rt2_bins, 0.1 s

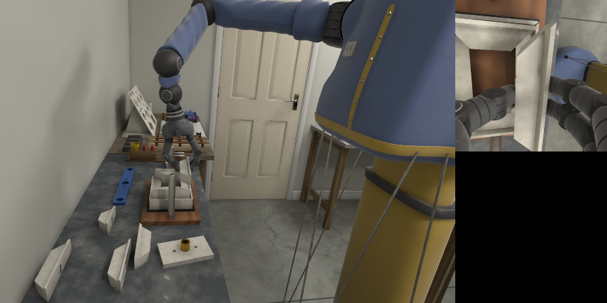R 588 -266 144, -21 1 -98, -98 2 21, 28, tips 0 -26 176, 15 25 178, -15 24 178. Camera 671 725 551, -22 -92 -33, -97 20 9

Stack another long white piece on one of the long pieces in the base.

0 128 128 125 128 128 130 232 128 128 128 128 128 128 128 128 128
